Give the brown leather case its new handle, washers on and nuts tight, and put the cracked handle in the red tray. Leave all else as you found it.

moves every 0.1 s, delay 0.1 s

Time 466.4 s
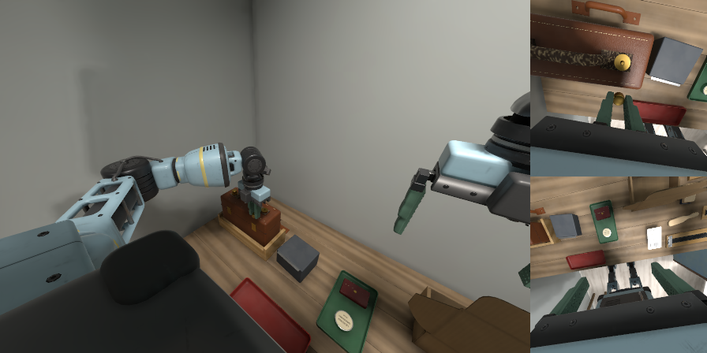C531 R561549288500600500579500439110e609514231 L487612367500600501567501426019e412557340

L472544467499518500500
L476550471499518500500e479504487
L482555477500517500500
L486556483500517500500
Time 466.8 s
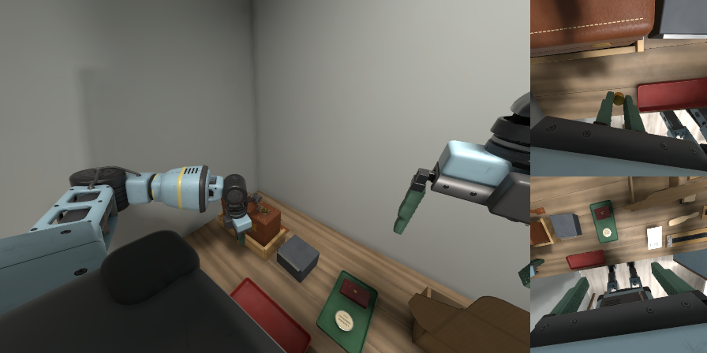C531 R561549288500600500579500439110e609514231 L477629355500600500548500412019e404559335

L491553489500516500500
L495546494500513499500
L498534497500508500500
L499523499500504500500
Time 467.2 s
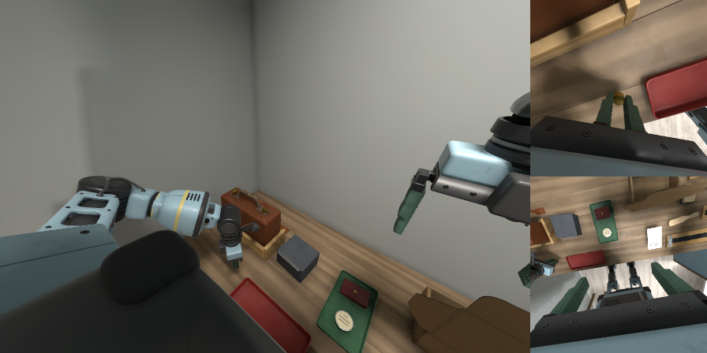C531 R561549288500600500579500439110e609514231 L473654349500600500525500403019e405566334

L500511500
L500503500
hold
hold
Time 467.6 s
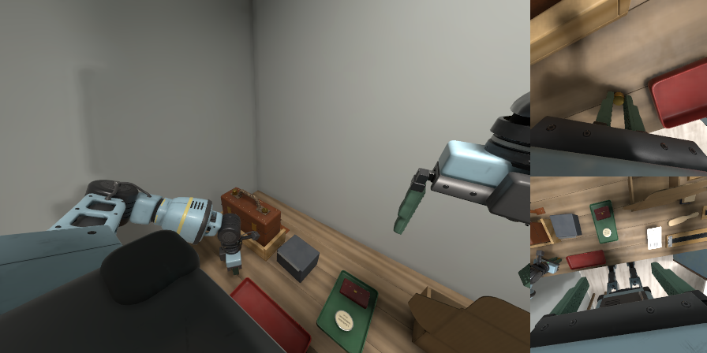C531 R561549288500600500579500439110e609514231 L473659349500600500523500403019e406568334

L500501500
L500502500
L500504500
L500505500
L500505500
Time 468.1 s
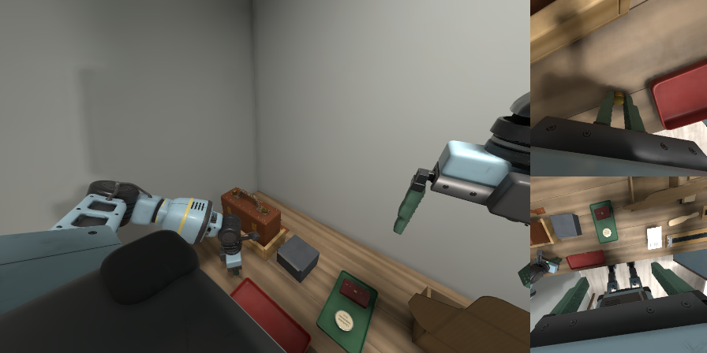C531 R561549288500600500579500439110e609514231 L473660349500600500523500403019e407568335

L500504500
L500504500
L500500500
hold
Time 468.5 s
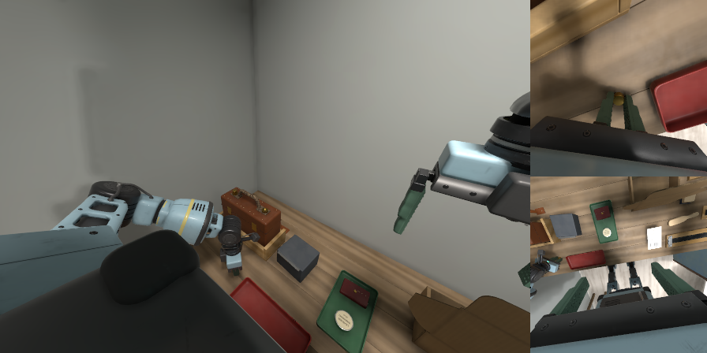C531 R561549288500600500579500439110e609514231 L473661349500600500523500403019e407569335

hold
hold
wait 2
L500500500500500500513
hold
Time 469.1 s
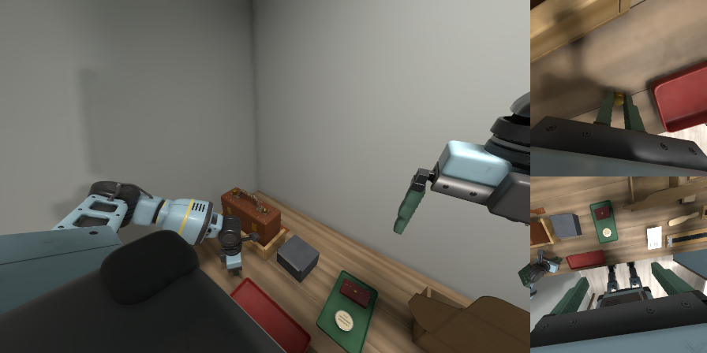C531 R561549288500600500579500439110e609514231 L473661349500600500523500403019e407569335

hold
hold
L500495500
L500485500500501500500
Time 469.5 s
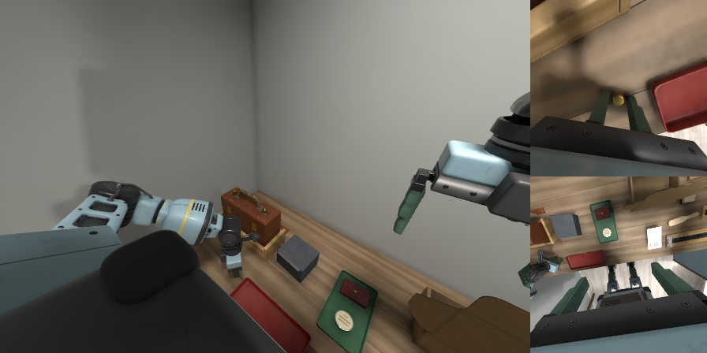C531 R561549288500600500579500439110e609514231 L473661349500600500523500403032e406568335

L501471501501504500500
L503456504501509500500
L505447507500512501500
L509444511499514501500
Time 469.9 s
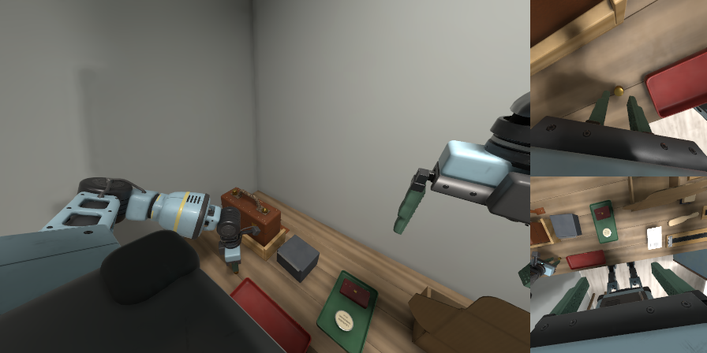C531 R561549288500600500579500439110e609514231 L474645350500600501514501401032e403562334

L513445515499515500500
L517447520500515500500
L521450524500514500500
L524454528500514500500e525490515
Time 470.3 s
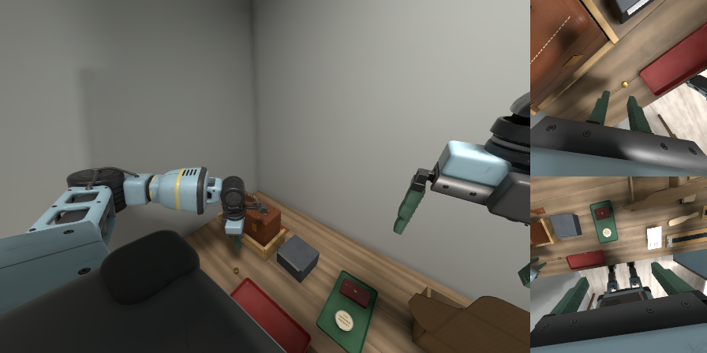C531 R561549288500600500579500439110e609514231 L479622357500600500491500400032e407558337

L527459533500515500500e531489517
L530465537500515500500
L531475537500513500500
L529488535501511500500
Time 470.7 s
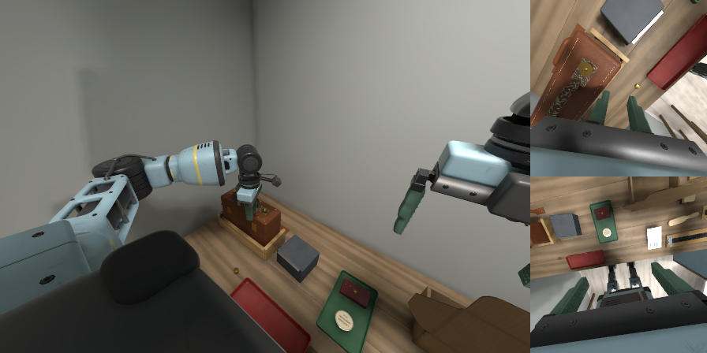C531 R561549288500600500579500439110e609514231 L490606370500600500472500404032e418555342

L522501528501510500500
L512511517501507500500
L505513507501504500500
L501508502
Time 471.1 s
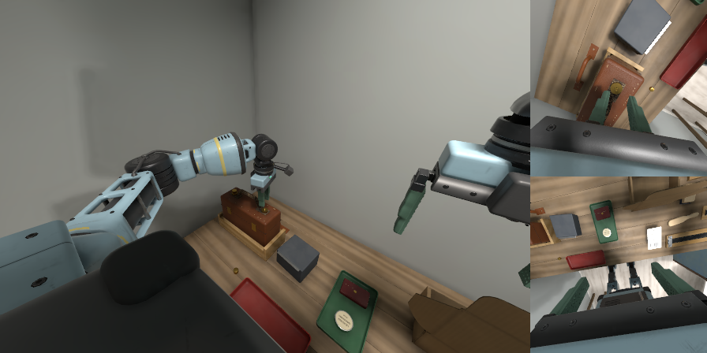C531 R561549288500600500579500439110e609514231 L499604381500600500458500409032e431555346

hold
L500501500
hold
hold
L499510500
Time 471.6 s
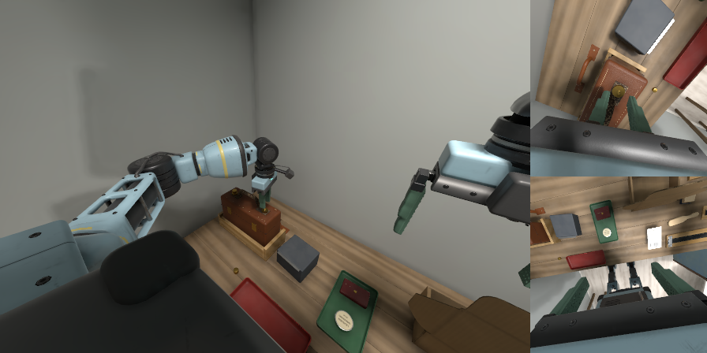C531 R561549288500600500579500439110e609514231 L500607382500600500457500410032e431556346

L499519500
L499520500
L500515500
L500509500
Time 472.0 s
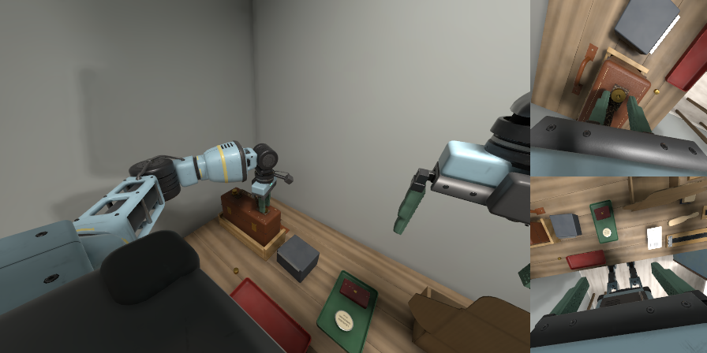C531 R561549288500600500579500439110e609514231 L499613382500600500457500410032e431559346

hold
hold
hold
L500500500500500500468
hold
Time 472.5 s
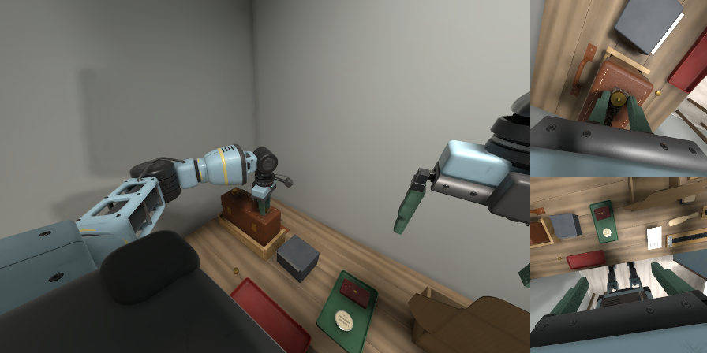C531 R561549288500600500579500439110e609514231 L499615382500600500457500410032e431559346

hold
hold
hold
hold
L500494500
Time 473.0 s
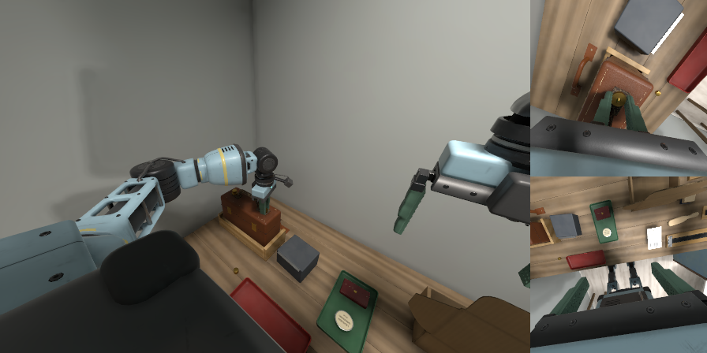C531 R561549288500600500579500439110e609514231 L500615382500600500457500410023e431559346

L500482500500501500500
L498472498500503500500e497486500
L494466495500506500500
L485474490500509500500
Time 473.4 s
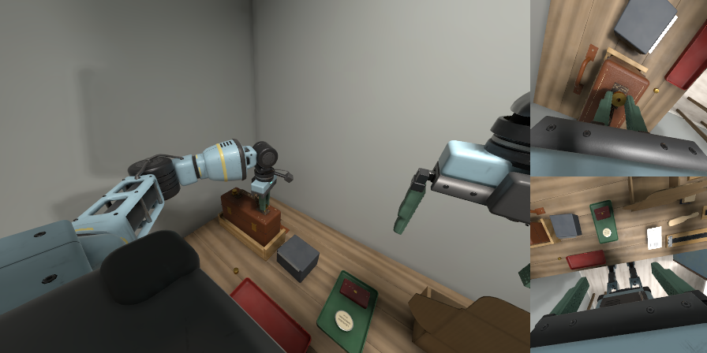C531 R561549288500600500579500439110e609514231 L499606381500600501454500411023e429555346

L474493483499511501500
L467512478499511500500
L463528476500513500500
L464538477500514500500
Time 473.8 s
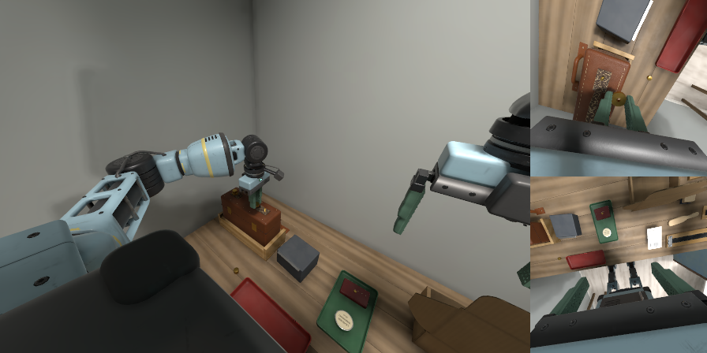C531 R561549288500600500579500439110e609514231 L487606374500600501440500420023e415556341

L467543478499514500500
L470546480499514500500
L472548481500514500500
L474548483500514500500
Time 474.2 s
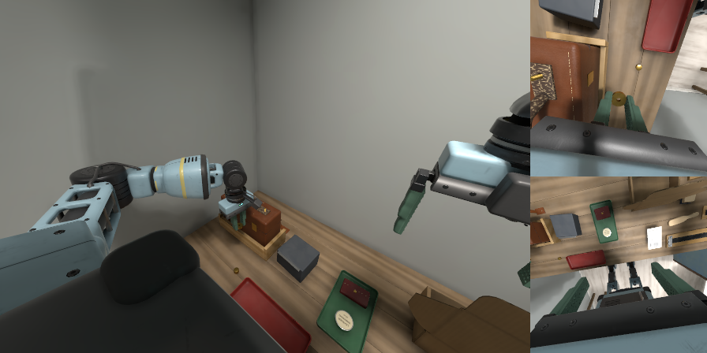C531 R561549288500600500579500439110e609514231 L473625365500600500424500435023e402559334

L476550485500514500500
L480549487500513500500
L485545490500511500500
L490539494500509500500e502506501
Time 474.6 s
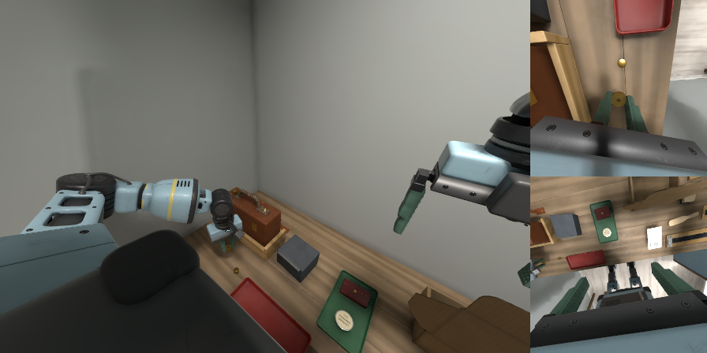C531 R561549288500600500579500439110e609514231 L465644359500600500414500450023e399561331

L495533497500508500500
L498525499501505500500
L499518499
L500510500
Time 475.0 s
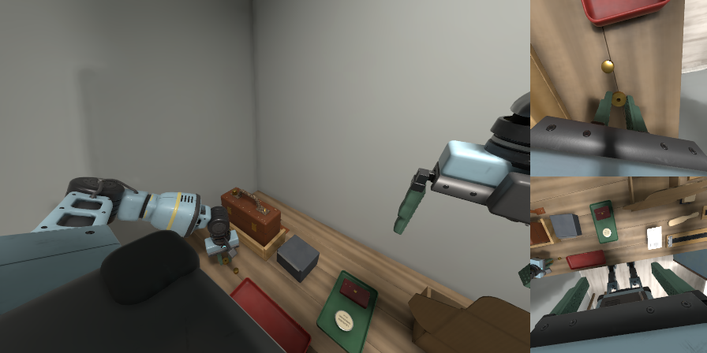C531 R561549288500600500579500439110e609514231 L462659357500600500408500460023e401564332

hold
L500501500
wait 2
L500500500500500500510
L500500500500501500509
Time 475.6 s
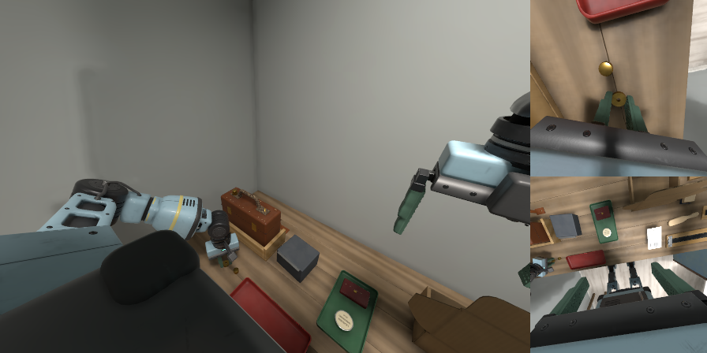C531 R561549288500600500579500439110e609514231 L462662357500600500408500460023e402565332

hold
L500500500500500500500
L500493500
L500481501500501500500
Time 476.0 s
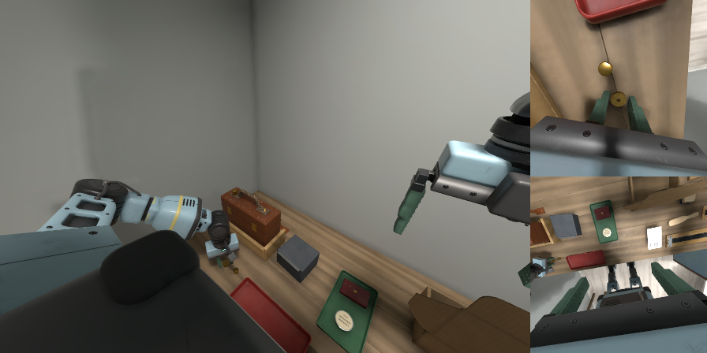C531 R561549288500600500579500439110e609514231 L461662357500600500408500460032e401565332

L501467506500504500500
L501455513500508500500
L503448521500510500500
L503447528500511500500
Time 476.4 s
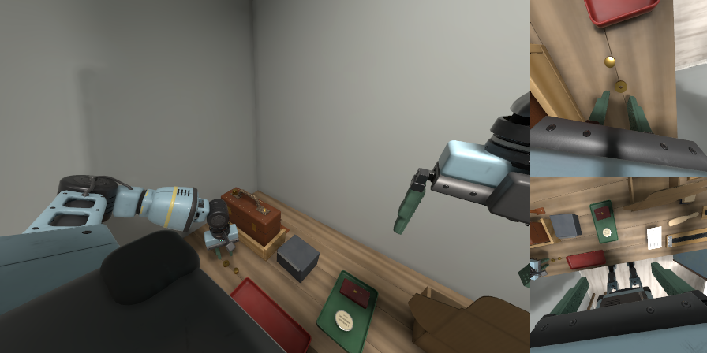C531 R561549288500600500579500439110e609514231 L462648360500600501406500466032e398561330

L503448532499511500500
L503449535499511500500
L504451536500511500500
L504452538501512500500e516491512
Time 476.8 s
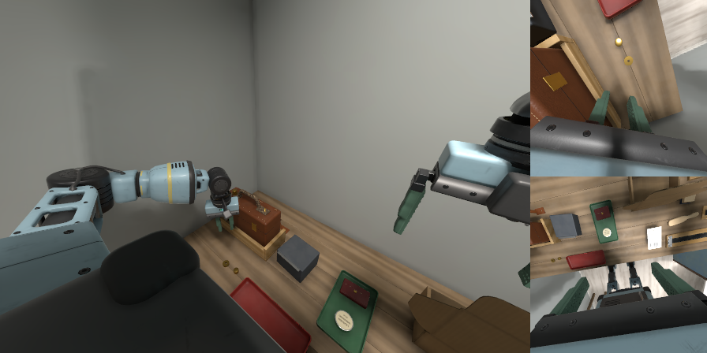C531 R561549288500600500579500439110e609514231 L463625373500600500402500482032e399557332

L503454540500512501500
L504456543500511501500
L504462545501511500500
L504469546501510500500
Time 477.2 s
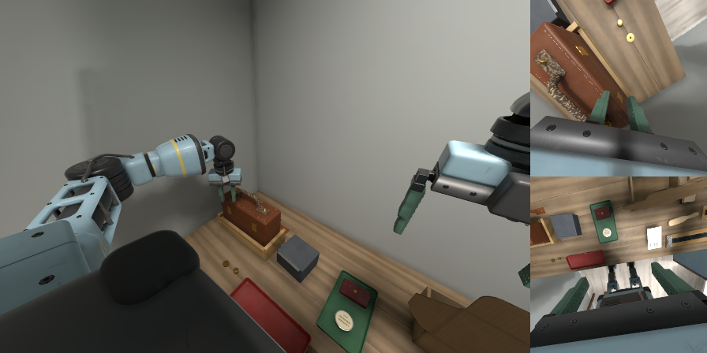C531 R561549288500600500579500439110e609514231 L464605390500600500400500500032e408553338

L503484541500509501500
L503504533501508501500
L502517523501506501500
L500520511501505500500
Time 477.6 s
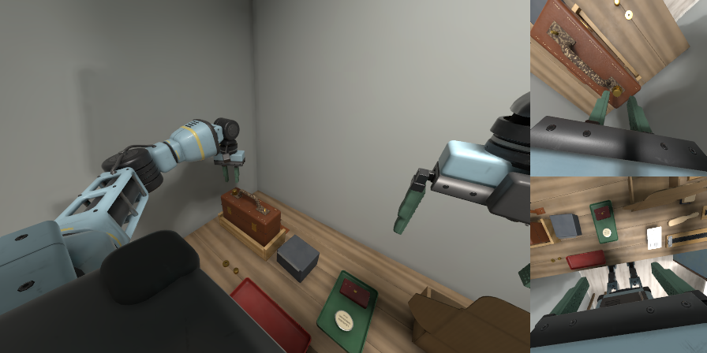C531 R561549288500600500579500439110e609514231 L466598409500600500401500515032e425552345

L499516504501503500500
hold
hold
hold
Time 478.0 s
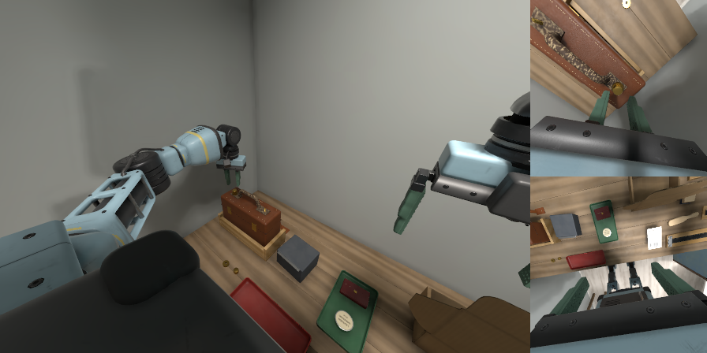C531 R561549288500600500579500439110e609514231 L466603410500600500402500519032e425554345

hold
L501511500500505500494
L501521500500509500500
L501522500500507500500
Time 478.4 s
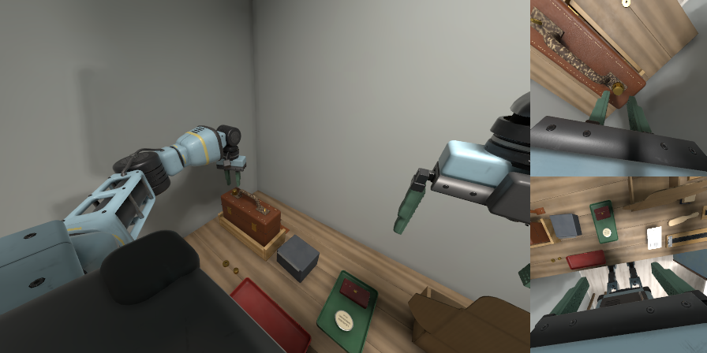C531 R561549288500600500579500439110e609514231 L466606410500600500403500524026e426556345

L500517500
L500509499
L500503500500500500500
hold
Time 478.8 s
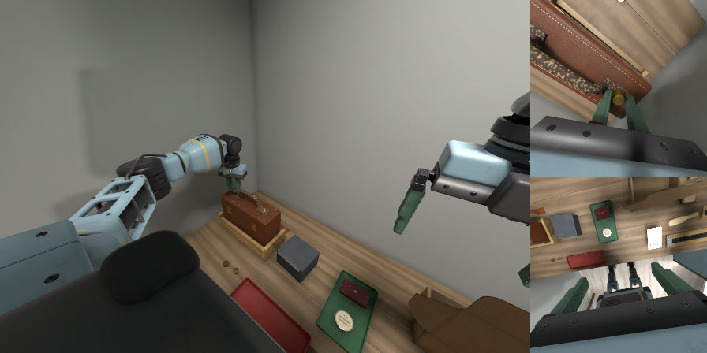C531 R561549288500600500579500439110e609514231 L466612410500600500404500528026e425557345

hold
L500500500500491500474e500496500
L500500500500480500500
L500499500500465500500
